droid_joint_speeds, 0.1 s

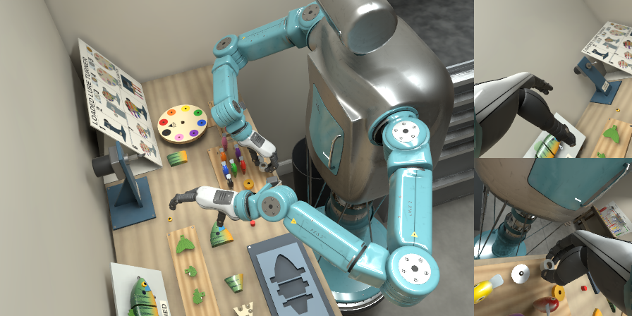R joints 64 32 -76 113 94 -77 -60, 301 -48 56, 2 0 -100, -70 71 -2, 20, tips 16 28 124, 24 63 125, 7 63 125. L joints 82 67 -73 124 47 -39 44, 535 186 264, 45 -25 -86, -74 43 -51, 96, tips 15 12 123, 21 -106 124, 4 -106 125. Torso joints 332. Base. Camera 550 783 1182, -13 -61 -78, -95 29 -8

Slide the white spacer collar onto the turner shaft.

[0.45, 0.14, 0.13, 0.37, -0.21, 0.07, 0.39, 0.94, 0.000, 0.011, 0.000, 0.000, 0.000, 0.000, 0.000, 0.000, 0.000, -0.02, 0.00, -0.01, 0.00, -0.02, 0.01, 0.01, 0.00, 0.000, 0.000, 0.000, 0.000, 0.000, 0.000, 0.000, 0.000, 0.000, 0.006, 0.000, 0.000, 0.00]
